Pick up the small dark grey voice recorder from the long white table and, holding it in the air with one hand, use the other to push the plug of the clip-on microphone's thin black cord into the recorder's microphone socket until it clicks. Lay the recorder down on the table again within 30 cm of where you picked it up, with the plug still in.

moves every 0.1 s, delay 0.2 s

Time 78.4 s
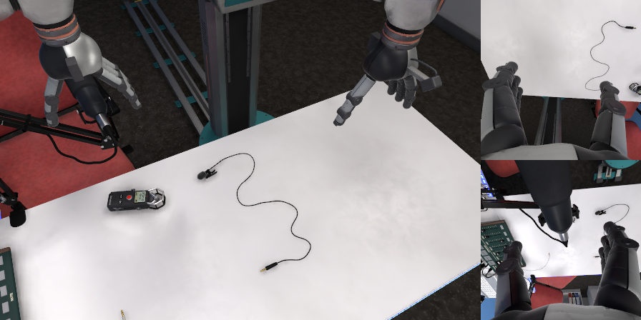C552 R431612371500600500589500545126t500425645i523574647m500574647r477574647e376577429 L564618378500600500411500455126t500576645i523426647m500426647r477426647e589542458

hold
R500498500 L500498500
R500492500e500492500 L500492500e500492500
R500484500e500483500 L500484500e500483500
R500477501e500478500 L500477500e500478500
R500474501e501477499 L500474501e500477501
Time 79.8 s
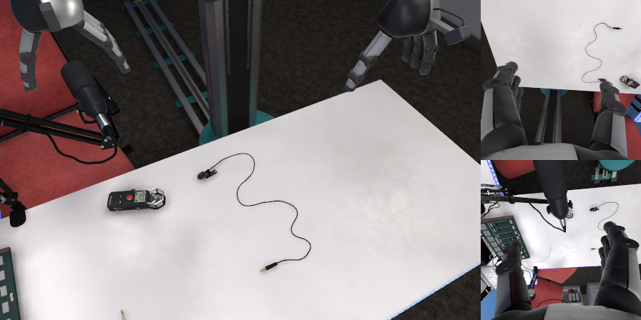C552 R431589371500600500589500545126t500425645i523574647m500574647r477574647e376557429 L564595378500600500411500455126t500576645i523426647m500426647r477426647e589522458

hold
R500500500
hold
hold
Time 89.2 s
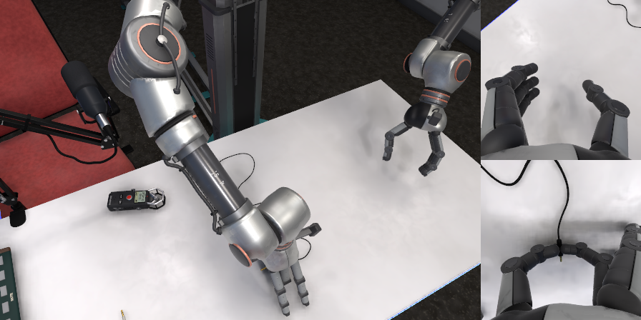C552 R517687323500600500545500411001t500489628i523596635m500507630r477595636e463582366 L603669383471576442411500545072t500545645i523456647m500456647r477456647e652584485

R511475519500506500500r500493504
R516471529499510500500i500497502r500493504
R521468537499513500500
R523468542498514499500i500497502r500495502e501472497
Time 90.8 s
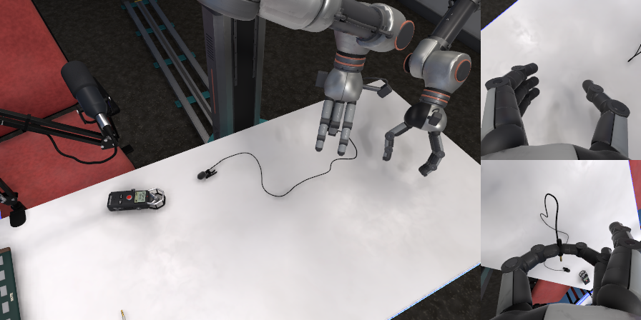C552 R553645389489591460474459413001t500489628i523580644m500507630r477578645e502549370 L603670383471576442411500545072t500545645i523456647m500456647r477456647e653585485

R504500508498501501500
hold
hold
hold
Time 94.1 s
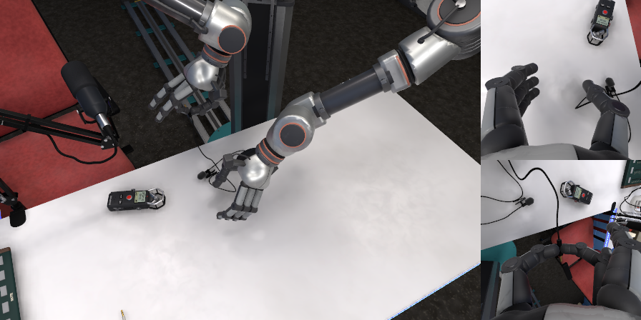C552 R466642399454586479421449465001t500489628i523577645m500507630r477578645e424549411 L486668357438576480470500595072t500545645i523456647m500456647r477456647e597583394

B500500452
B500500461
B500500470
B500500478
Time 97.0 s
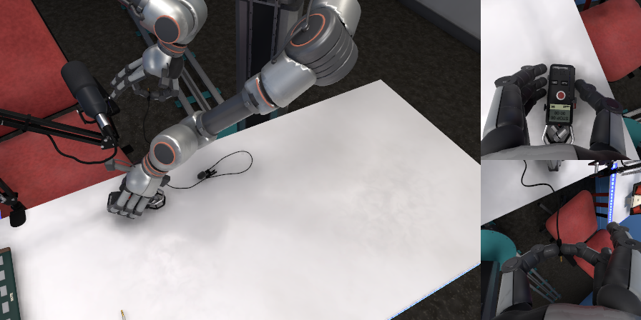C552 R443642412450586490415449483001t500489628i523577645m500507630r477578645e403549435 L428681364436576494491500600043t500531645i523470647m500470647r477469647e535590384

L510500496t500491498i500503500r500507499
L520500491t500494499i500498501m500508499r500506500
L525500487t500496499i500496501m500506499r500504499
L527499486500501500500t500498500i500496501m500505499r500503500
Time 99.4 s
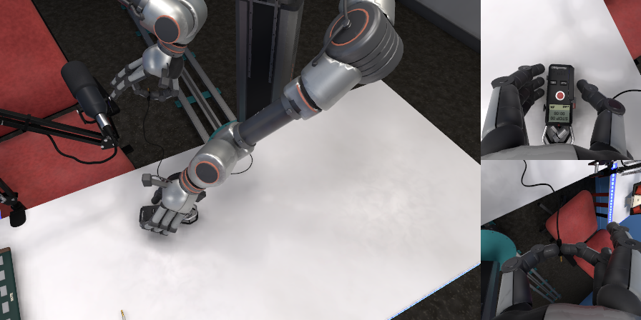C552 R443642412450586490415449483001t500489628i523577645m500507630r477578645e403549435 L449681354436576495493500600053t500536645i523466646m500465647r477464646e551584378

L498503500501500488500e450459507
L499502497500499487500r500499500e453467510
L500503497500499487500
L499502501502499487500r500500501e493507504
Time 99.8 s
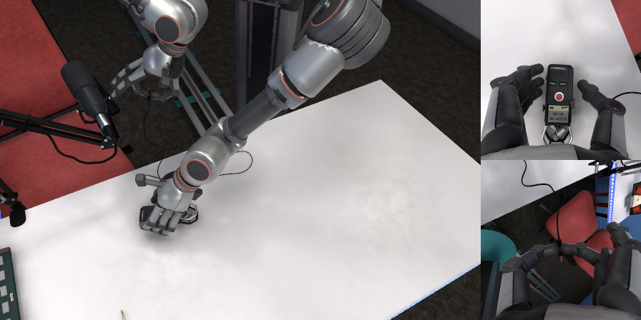C552 R443642412450586490416449483001t500489628i523577645m500507630r477578645e403549435 L448681354444583497494500600054t500537645i523465646m500465647r477460646e538573379

L499502501502500487500
L500502500501500490500r500502501e495512503
Rm500484488 L499502501r500502500
hold
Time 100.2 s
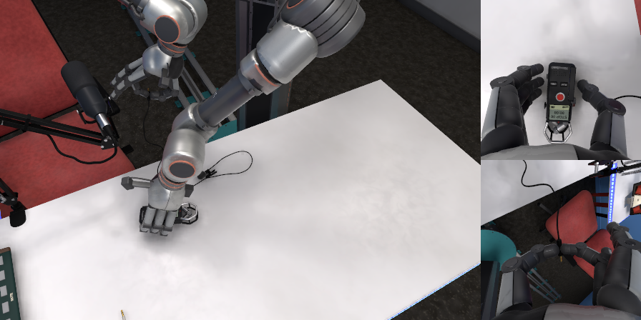C552 R443642412450586490416449483001t500489628i523577645m500507630r477578645e403549435 L448682354461592497492500600054t500537645i523465646m500465647r477461647e531573382

Lr500503500
Lr500504500
Lt500495500i500505500m500505500r500505500
Lr500505500
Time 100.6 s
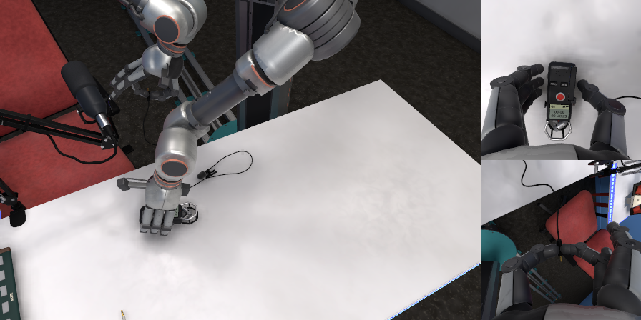C552 R443642412450586490415449483001t500489628i523577645m500507630r477578645e403549435 L448682354465593497492500600054t500537645i523465646m500465647r477461647e531574382

Lt500495500i500505500m500505500r500505500
Lt500495500i500505500m500506500r500505500
Lt500495500i500505500m500506500r500505500
Lt500495500i500505500m500506500r500505500
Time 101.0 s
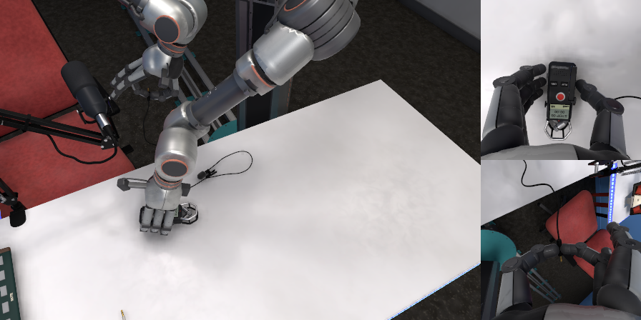C552 R443642412450586490415449483001t500489628i523577645m500507630r477578645e403549435 L449682354465594497492501600047t500533645i523469647m500469647r477463647e531574382

Lt500500499i500501500m500501500r500505500
Lr500505500
Li500499500m500500499r500505500
Lr500505500
Lt500500501r500505500
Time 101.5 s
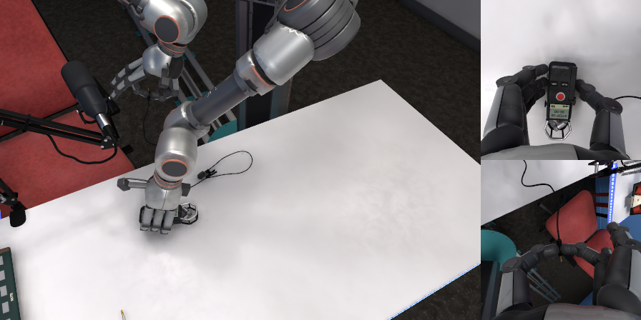C552 R443642412450586490415449483001t500489628i523577645m500507630r477578645e403549435 L449682354465594497492500600042t500532644i523471647m500472647r477467647e531574382

Lr500505500
Lr500505500
Lr500505500
Lr500505500
Lr500505500
Lr500505500
Lr500502500
Lt500489497i500505499m500504499r500504499
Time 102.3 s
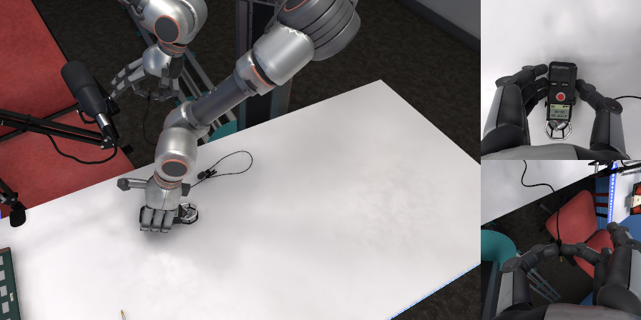C552 R443642412450586490415449483001t500489628i523577645m500507630r477578645e403549435 L449682354465594497492500600043t500532645i523471647m500472646r477472647e531574382

Lt500479494i500510498m500510498r500509498
Lt500472489i500515496m500514496r500515496
Lt500474490m500514496
L501498501i500515496m500515496r500517496
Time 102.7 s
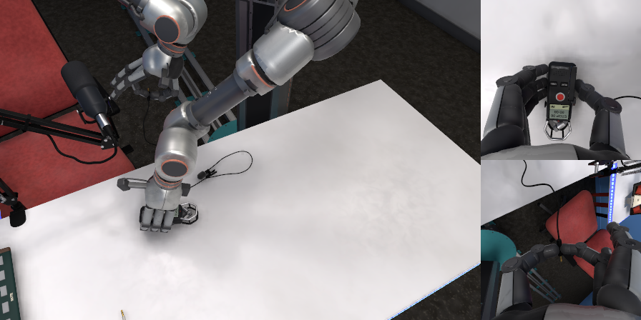C552 R443642412450586490415449483001t500489628i523577645m500507630r477578645e403549435 L449682354465594497492500600039t500529645i523472647m500472646r477472646e531574382

L505492501t500475491i500516496m500516496e512496495
R501500499 L508487500t500477492i500515496m500515496r500515496e519497492
R503500497498501500500 L513487499501499500500t500483495i500511497m500511498r500512497e522499491
R508499492494505499500 L520488498503496500500t500481494i500512497m500512497e529502490
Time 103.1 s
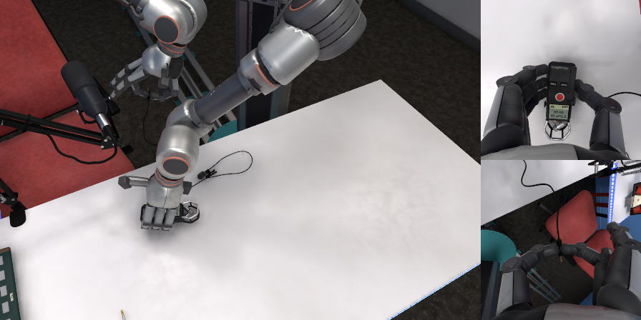C552 R443642412450586490415449483001t500489628i523577645m500507630r477578645e403549435 L450680354465593497492500600038t500528644i523472647m500473646r477473647e533573381

R514498484489510499500 L530487495506493499500t500478493i500513497m500513497r500514496e538500490
R519500478483516498500 L537486494510489498500t500476491i500514496m500514496r500515495
R521501476476521496500 L539487495513486497500t500474491i500515496m500515496r500516496
R519502477472523494500 L534488497514484496500
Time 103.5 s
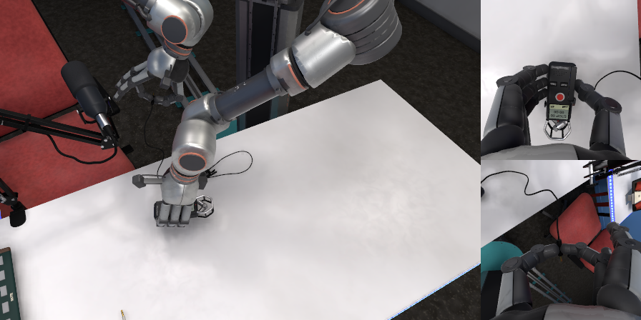C552 R447642407450585485414449500001t500489628i523577645m500507630r477578645e406550434 L461674353466594500484494598038t500529644i523473646m500473646r477473647e546573377

R516504480472524492500 L527490499514483495500
R513505483472523490500 L521493500514482494500
R511505484472523489500 L516494501514482494500
R511506485472522488500 L514495502513483493500
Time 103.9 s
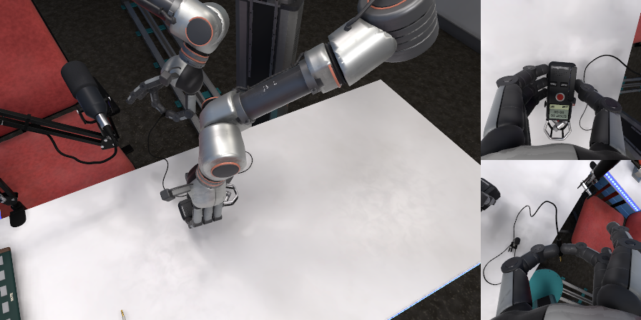C552 R455643396450581469418469548001t500489628i523577645m500507630r477578645e413554430 L475670352470595511459476588038t500529644i523473646m500473646r477473647e559570375

R511507486472522486500 L511496503513483492500e496496500
R509508487472521485500 L508498503513483492500
R508509487472520484500 L504498504512483491500
R509510486473519482500 L503499505512483490500
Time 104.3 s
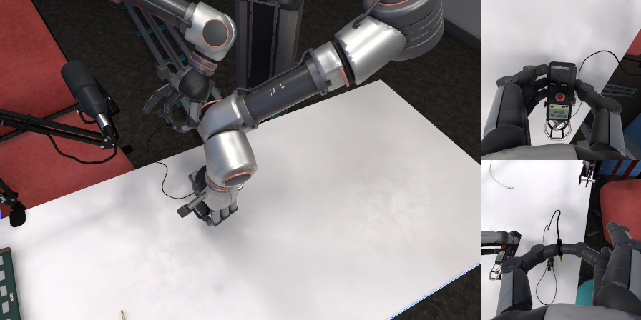C552 R460646389452574453439511579001t500489628i523577645m500507630r477578645e416561429 L481668353475594523434466568038t500529644i523473646m500473646r477473647e561568375

R508511486473519480500 L502499505512483490500
R508514485474517480500e507518500 L499500506511484490500
R509517482476515481500e513514498 L496500507509485490500
R510518480482511485500e516511497 L494501508507488492500
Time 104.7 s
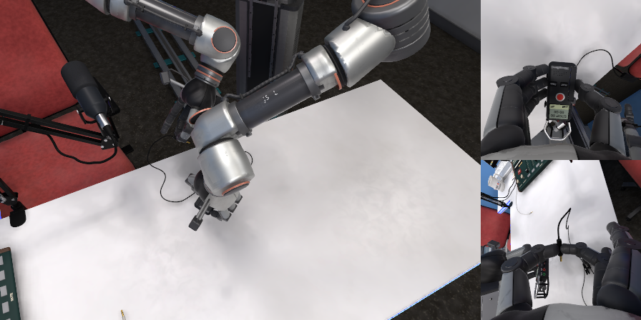C552 R464651383456565438474557578001t500488629i523577645m500507630r477578645e417572430 L482667356481592534415467541038t500529644i523473646m500473646r477473647e557570375

R509518481491505492500e517509497 L493501508
R506513485e513506498 L494500506
R504506493
hold
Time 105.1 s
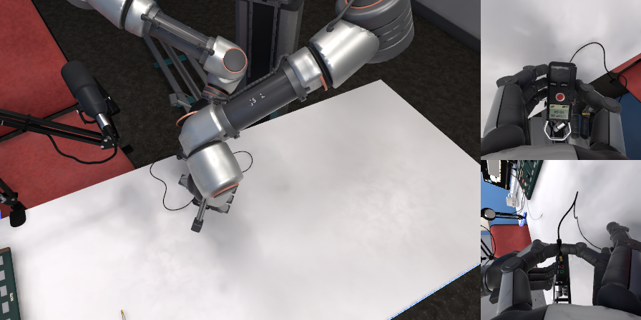C552 R468658374458558430496576565001t500488629i523577645m500507630r477578645e424577428 L480668359484590540408472526038t500529644i523473646m500473646r477473647e551571376

R500500501 L500500500
hold
hold
L500500500
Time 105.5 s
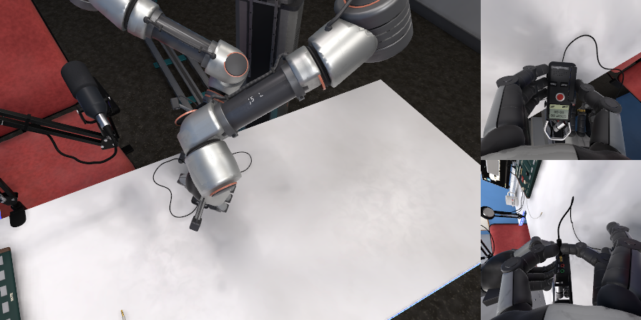C552 R469659373458558430496576565001t500488629i523577645m500507630r477578645e426578428 L479668360484590539408472526038t500529644i523473646m500473646r477473647e551571376

hold
R500501500
R501502500
R502502500
R503501499
R503501499
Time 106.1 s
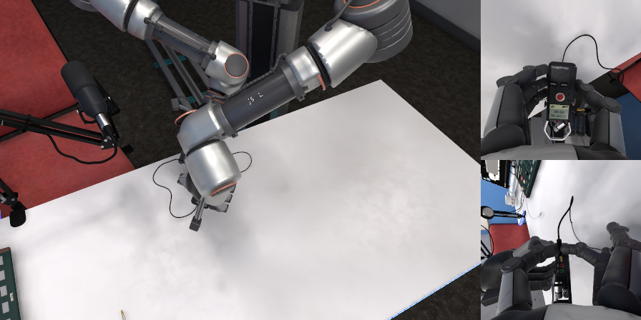C552 R469659373458558430496575565001t500488629i523577645m500507630r477578645e426578428 L479668360484590539408472526038t500529644i523473646m500473646r477473647e551571376

R503501499
R502501499
hold
hold
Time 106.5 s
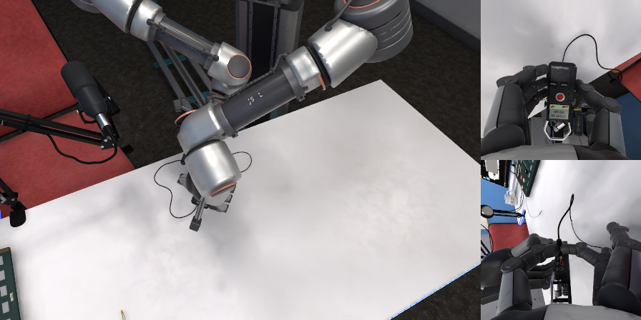C552 R470660373458558430495575565001t500488629i523577645m500507630r477578645e427579428 L479668360484590539408472526038t500529644i523473646m500473646r477473647e550571376

R501500500
R502500500
R503500500
R504501499
R504501499
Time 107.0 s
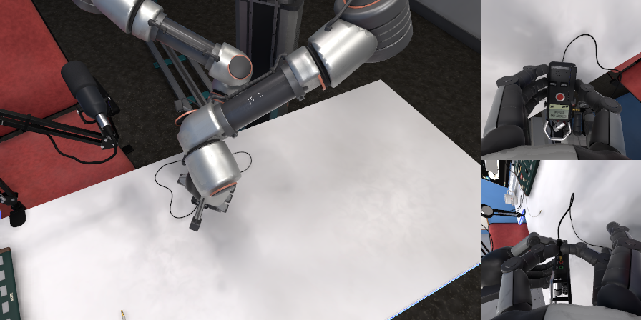C552 R471660372458558430495575565001t500488629i523577645m500507630r477578645e428579428 L479668360484590539408472526038t500529644i523473646m500473646r477473647e550571376

R504501499
Lt500475492r500517495
Rm500484487
hold
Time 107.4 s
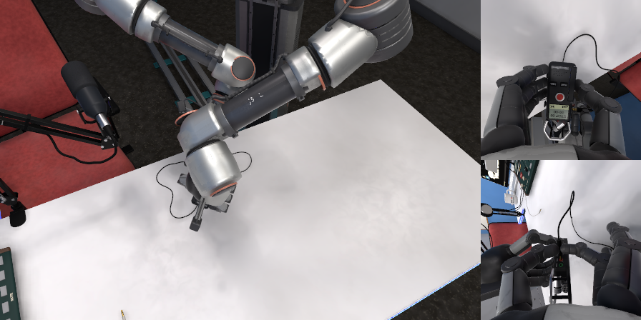C552 R473660372458558430495575566001t500488629i523577645m500507630r477578645e429580428 L479668360484590540408472527038t500528644i523473646m500473646r477473647e551571376

hold
R502501500500501501500
R505501499500502502500
R506501499500502502500
R506501499500502502500
R506502499500502502500
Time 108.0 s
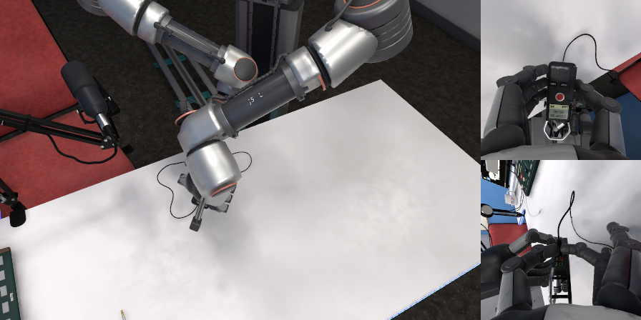C552 R473661372456557431495575566001t500488629i523577645m500507630r477578645e431580428 L479668360484590540408472527038t500528645i523473646m500473646r477473647e551571376

R507502499500502502500
R509502498500503502500 L498499501501499500500
R510502498500503503500 Lt500477492i500516496m500517495r500519494
R509502498499502503500
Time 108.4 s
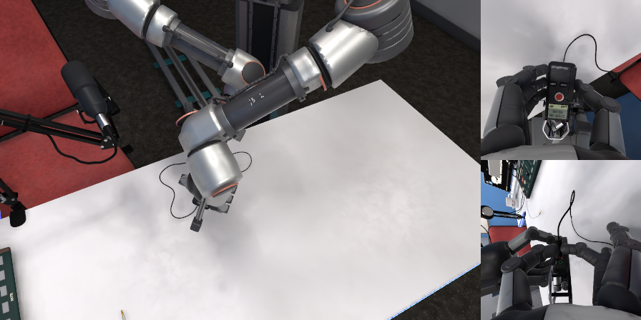C552 R475661372452556432495575566001t500488629i523577645m500507630r477578645e435582428 L480668359484591539408472527038t500528645i523472647m500472647r477472647e551571376

R508502499499502502500
R503501500500500500500
R499500500500498498500
R496499501500497497500
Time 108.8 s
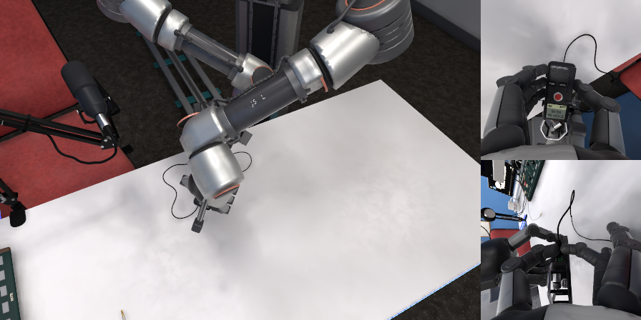C552 R477662371448554434495576565001t500488629i523577645m500507630r477578645e441584428 L480668359484590540408471527038t500527644i523472647m500471647r477470647e551571376

R494498501500496497500
R495498501500497498500
R496499501501499499500
R498500501501499499500
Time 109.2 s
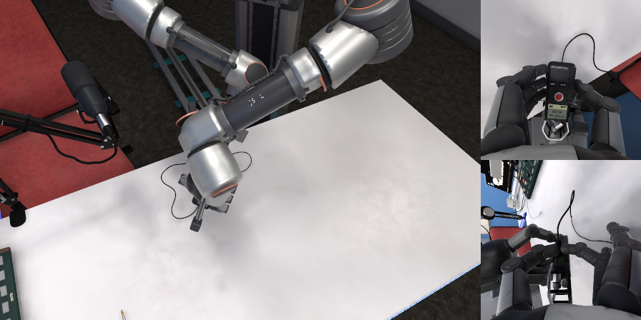C552 R476661371452556432495576565001t500488629i523577645m500507630r477578645e436582428 L479668360484590540408471527038t500527645i523472647m500472646r477471647e551571376

hold
hold
R500500500t500505498m500487490
R501500500500501501500t500502499m500495497
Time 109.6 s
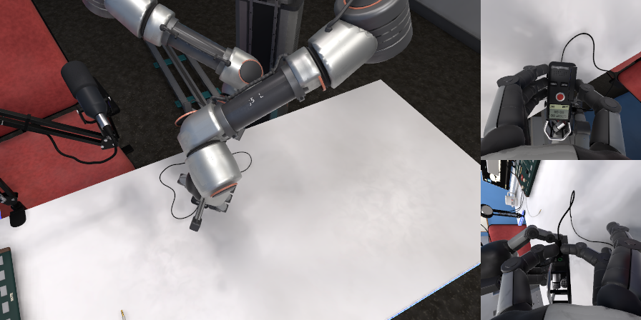C552 R475661372455557432495575566001t500488629i523577645m500507630r477578645e433581428 L479668360484590540408472526038t500529645i523473647m500473646r477473646e551571376

Rt500499500m500501500
R501499501500500500500t500499500
R501492509500498498500t500498500m500502500
R501483517500497497500t500497500m500503500 L499499499499500500500
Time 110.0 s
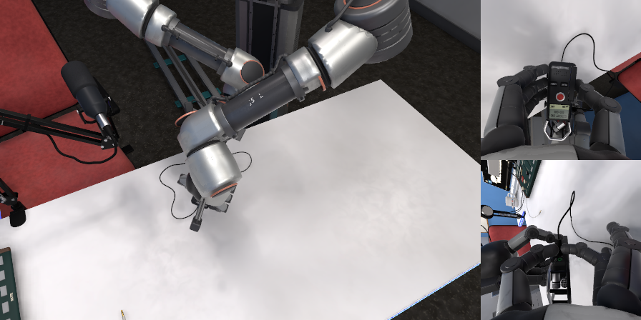C552 R475661372453557432495575566003t500487629i523577645m500508631r477578645e434582428 L479668360484590540408472526038t500529645i523473647m500473646r477473646e551571376

R502479521500498498500t500493500i500510495m500509500r500510495 L497499492495502501500
R504480522500499499500t500488500i500516491m500513500r500514492 L495500482490504503500
R503481518t500491500i500519489m500512500r500517489 L491500466484506504500e492494501
R501483512i500514491r500515489e499487498 L486500452478508505500e486495502
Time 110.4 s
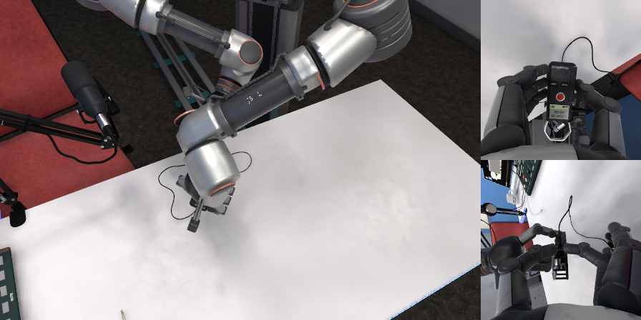C552 R476654379458558430495575566012t500483629i523582643m500513630r477582643e429577427 L478668357483592535409472530038t500529645i523473647m500473646r477473646e550571376

R498486508r500511492e502481497 L483500446475509505500e485499503
R496488507i500506495r500507495e503478497 L483502445474510504500e483503505
R495489505i500505496r500504497e499483499 L484505447474510503500e479508506
R494490504 L485508452475509501500
